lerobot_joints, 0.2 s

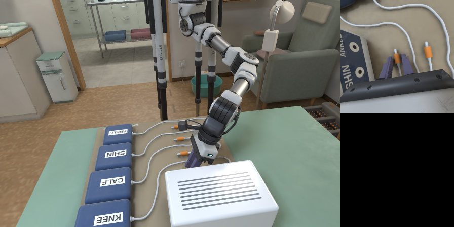R joints -28 71 79 71 92 75 56, 865 -176 25, 4 -45 -89, -100 5 -7, 25. Torso joints 624. Base. Camera 1332 -296 574, -82 12 -57, 18 98 -6
{"j1.pos": -28.1, "j2.pos": 71.4, "j3.pos": 79.3, "j4.pos": 70.8, "j5.pos": 92.2, "j6.pos": 74.6, "j7.pos": 55.6, "grip.pos": 23, "t1.pos": 624.1, "forward.pos": 0.0, "left.pos": 0.0, "turn_left.pos": 0.0}

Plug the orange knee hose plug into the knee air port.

{"j1.pos": -28.0, "j2.pos": 71.4, "j3.pos": 79.3, "j4.pos": 70.8, "j5.pos": 92.3, "j6.pos": 74.5, "j7.pos": 55.6, "grip.pos": 0, "t1.pos": 624.1, "forward.pos": 0.0, "left.pos": 0.0, "turn_left.pos": 0.0}
